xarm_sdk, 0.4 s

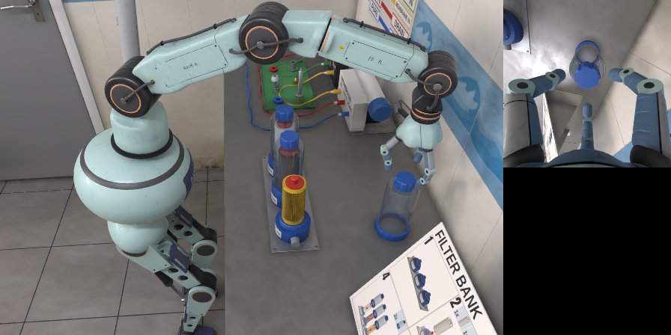R 626 -203 224, -1 0 -100, 97 -23 -1, 74, tips 0 -45 146, 39 22 146, -38 23 146. Base. Camera 248 -941 931, 1 74 -68, 100 -4 -3
arm.set_servo_cartesian([625.6, -203.4, 223.8, -179.6, 0.1, 76.6])
arm.set_gripper_position(440)
arm.move_thumb(0.0, -44.7, 146.3)
arm.move_index(39.0, 21.8, 146.1)
arm.move_middle(-38.5, 23.1, 146.3)
base.move(0.0, 0.0, 0.0)

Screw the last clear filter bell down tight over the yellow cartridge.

arm.set_servo_cartesian([625.3, -201.1, 204.2, -179.6, 0.1, 76.4])
arm.set_gripper_position(377)
arm.move_thumb(0.0, -38.8, 146.4)
arm.move_index(35.0, 19.8, 146.1)
arm.move_middle(-34.5, 20.1, 146.3)
base.move(-0.1, 0.1, 0.0)
